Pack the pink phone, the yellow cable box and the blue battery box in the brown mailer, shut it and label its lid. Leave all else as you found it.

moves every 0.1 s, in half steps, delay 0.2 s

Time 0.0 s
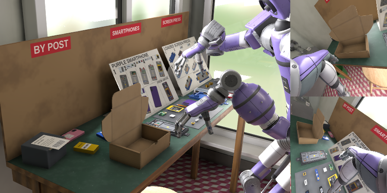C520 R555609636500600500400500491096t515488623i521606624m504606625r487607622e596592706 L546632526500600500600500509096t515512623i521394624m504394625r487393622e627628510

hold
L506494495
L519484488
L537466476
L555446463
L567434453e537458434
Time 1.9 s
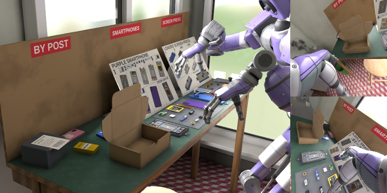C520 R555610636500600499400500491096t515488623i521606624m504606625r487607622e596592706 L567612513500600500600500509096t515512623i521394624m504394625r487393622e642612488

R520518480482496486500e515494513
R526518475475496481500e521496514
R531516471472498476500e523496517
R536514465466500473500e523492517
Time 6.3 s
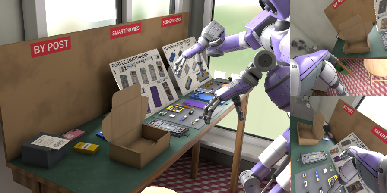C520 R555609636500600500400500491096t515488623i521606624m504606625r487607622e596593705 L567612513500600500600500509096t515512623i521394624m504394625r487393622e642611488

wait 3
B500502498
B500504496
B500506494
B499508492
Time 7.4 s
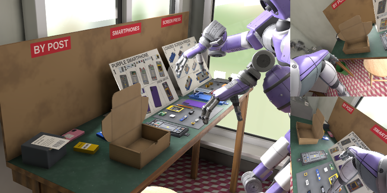C520 R556609635500600500400500493096t515488623i521606624m504606625r487607622e599593703 L565612512500600500600500507096t515512623i521394624m504394625r487393622e640612485

R500500500 B499519482
B499521479
B499522477
B499524475
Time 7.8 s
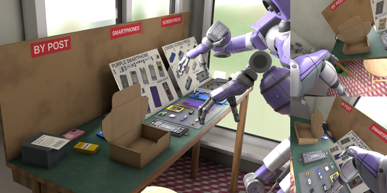C520 R559609634500600500400500498096t515488623i521606624m504606625r487607622e605593699 L562612510500600500600500502096t515512623i521394624m504394625r487393622e635611480

B499526474
B499527473
B499529471
B499530469
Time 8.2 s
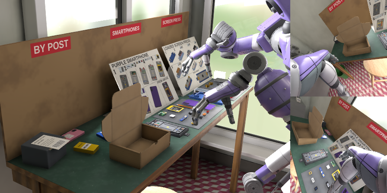C520 R563609631500600500400500505096t515488623i521606624m504606625r487607622e614593693 L557612507500600500600500495096t515512623i521394624m504394625r487393622e628611472

B499531468
B499532467
B499534465
B498536463
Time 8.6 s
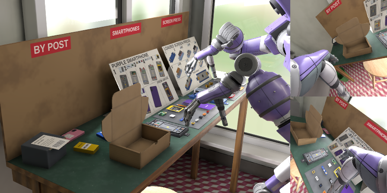C520 R568609626500600500401500516096t515488623i521606624m504606625r487607622e627593682 L549612504500600500599500484096t515512623i521394624m504394625r487393622e615611461

B498537463
B499538462
B499539461
B499539460
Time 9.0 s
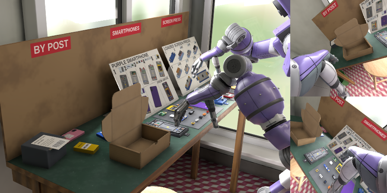C520 R573609622500600500403500525096t515488623i521606624m504606625r487607622e635593673 L542612502500600500597500475096t515512623i521394624m504394625r487393622e605611453

B499539460
B499540459
B498541459
B498541458
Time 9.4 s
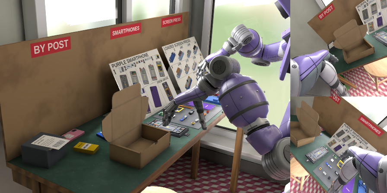C520 R577609616500600500407500536096t515488623i521606624m504606625r487607622e645593659 L533612500500600500593500464096t515512623i521394624m504394625r487393622e589611445

B499541458
B499541458
B499542458
B499542458
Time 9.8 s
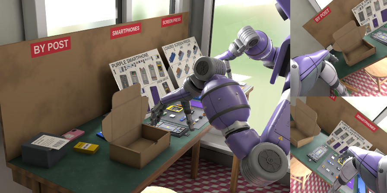C520 R582609608500600500412500548096t515488623i521606624m504606625r487607622e655593643 L523612499500600500588500452096t515512623i521394624m504394625r487393622e572611437

B499541459
B499541458
B499540458
B498539460
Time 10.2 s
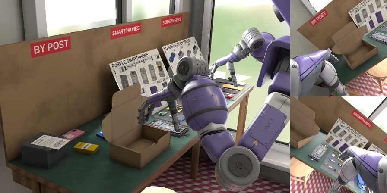C520 R585609601500600500419500558096t515488623i521606624m504606625r487607622e662593626 L513612500500600500581500442096t515512623i521394624m504394625r487393622e554611432

B498538461
B499538461
B499537463
B499535465
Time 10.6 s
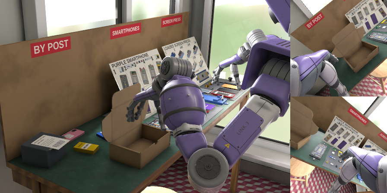C520 R588609593500600500427500568096t515488623i521606624m504606625r487607622e667593609 L504612502500600500574500432096t515512623i521394624m504394625r487393622e536611430

B499535464
B499533466
B498532467
B498531469
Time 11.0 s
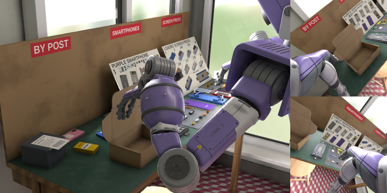C520 R589609585500600500435500576096t515488623i521606624m504606625r487607622e669593589 L494612505500600500565500424096t515512623i521394624m504394625r487393622e516611429

B499530470
B499528472
B499526474
B499525475
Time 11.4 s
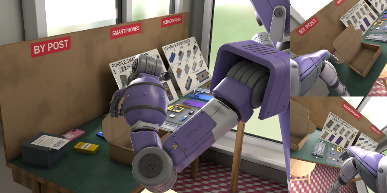C520 R589609580500600500442500581096t515488623i521606624m504606625r487607622e670593579 L489612507500600500558500419096t515512623i521394624m504394625r487393622e505611430

B499522477
B499521478
B499519480
B499517483
